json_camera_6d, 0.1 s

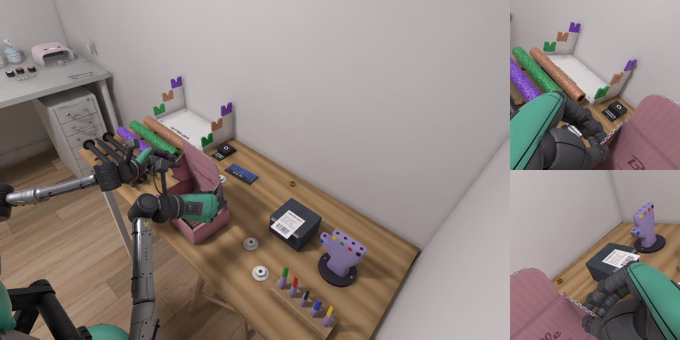R -112 69 827, 18 -13 97, 97 19 -16, 0, tips 16 39 124, 24 54 126, 4 51 124, -11 43 56, -22 42 51. L -250 -20 914, 76 22 61, 35 65 -67, 0, tips 18 -39 125, 23 -54 125, 9 -53 126, -10 -43 56, -22 -41 51. Base. Camera 761, 5 -75 -66
{"right": {"position": [-0.112, 0.069, 0.827], "rotation": [0.163, -0.974, -0.157, 0.969, 0.188, -0.159], "gripper": 0.000, "thumb": [0.016, 0.039, 0.124], "index": [0.024, 0.054, 0.126], "middle": [0.004, 0.051, 0.124], "ring": [-0.011, 0.043, 0.056], "little": [-0.022, 0.042, 0.051]}, "left": {"position": [-0.250, -0.020, 0.914], "rotation": [0.546, -0.727, -0.417, 0.351, 0.650, -0.674], "gripper": 0.000, "thumb": [0.018, -0.039, 0.125], "index": [0.023, -0.054, 0.125], "middle": [0.009, -0.053, 0.126], "ring": [-0.010, -0.043, 0.056], "little": [-0.022, -0.041, 0.051]}, "base": [0.000, 0.000, 0.000]}

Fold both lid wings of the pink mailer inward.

{"right": {"position": [-0.127, 0.083, 0.832], "rotation": [0.150, -0.975, -0.166, 0.971, 0.177, -0.161], "gripper": 0.000, "thumb": [0.019, 0.058, 0.116], "index": [0.021, 0.041, 0.120], "middle": [0.005, 0.041, 0.119], "ring": [-0.010, 0.043, 0.056], "little": [-0.022, 0.042, 0.051]}, "left": {"position": [-0.254, 0.004, 0.913], "rotation": [0.542, -0.723, -0.428, 0.342, 0.655, -0.673], "gripper": 0.000, "thumb": [0.017, -0.062, 0.115], "index": [0.022, -0.045, 0.122], "middle": [0.005, -0.039, 0.119], "ring": [-0.011, -0.043, 0.056], "little": [-0.021, -0.041, 0.052]}, "base": [0.000, 0.000, 0.000]}
